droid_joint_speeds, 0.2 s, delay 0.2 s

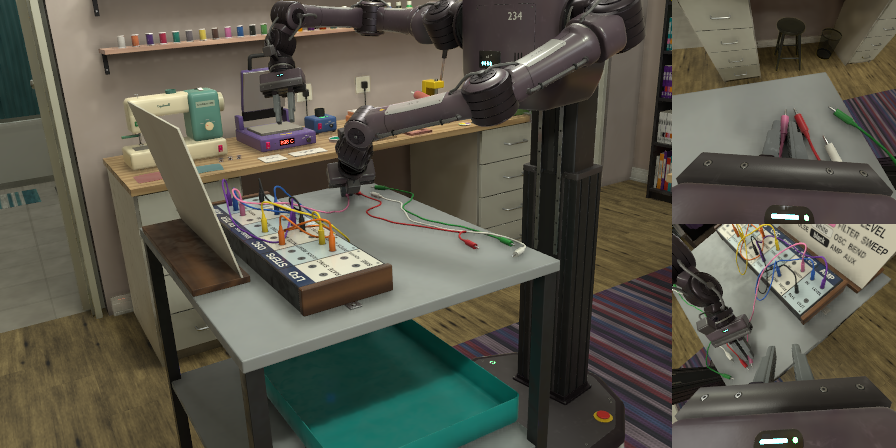R joints 57 96 -51 100 -71 29 -121, 450 -429 208, 32 46 -83, 70 -70 -12, 22. L joints 66 -15 -95 53 -48 19 -141, 359 -310 18, -36 -65 -67, -88 47 1, 10. Torso joints 784. Base. Camera 1323 942 491, -56 -76 -33, -79 61 -6

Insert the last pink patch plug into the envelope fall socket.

[0.00, 0.00, 0.00, 0.00, 0.00, 0.00, 0.00, 0.80, 0.03, 0.29, 0.42, 0.54, -0.33, -0.48, 0.98, 1.00, 0.000, 0.000, 0.000, 0.00]
